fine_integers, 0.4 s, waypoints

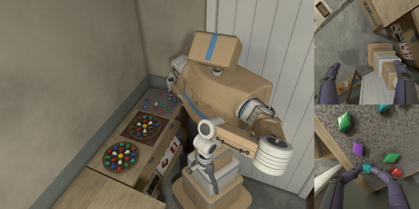R -91 -550 787, 0 -1 -100, -5 -100 1, 16, tips 0 -16 145, 0 16 146. L 313 264 1110, 0 0 -100, 0 -100 0, 126, tips 0 75 146, 0 -74 147. Base. Camera 662 647 2001, -33 -68 -66, -84 52 -12
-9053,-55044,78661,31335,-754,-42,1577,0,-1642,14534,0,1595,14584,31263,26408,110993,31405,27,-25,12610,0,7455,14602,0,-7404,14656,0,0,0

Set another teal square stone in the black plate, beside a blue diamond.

-7368,-55257,81774,31371,81,-60,130,0,-632,14172,0,116,13962,31254,26418,110995,31402,25,-9,12610,0,7455,14602,0,-7404,14656,-3,-2,-3
